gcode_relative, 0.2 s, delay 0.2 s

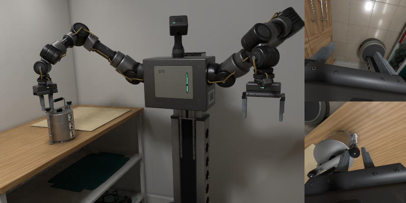R 464 -565 1048, 0 -1 -100, 97 -24 0, 33. L 452 475 1082, 0 0 -100, 0 -100 0, 110. Base. Camera 1528 587 1368, -87 -45 -21, -45 89 -4

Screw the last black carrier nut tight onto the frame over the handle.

T1 G91 G1 X0.0 Y0.0 Z0.0 A0.0 B0.1 C-5.7 S9.7
